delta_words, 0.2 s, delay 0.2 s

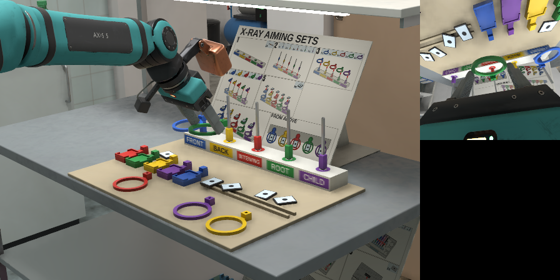R -27 415 1404, 43 83 35, -63 -1 78, 73. Camera 545, -1 31 95, 100 4 0

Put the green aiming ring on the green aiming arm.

R right 112 up 34 near 19 ccw 2 tipright 1 close 8
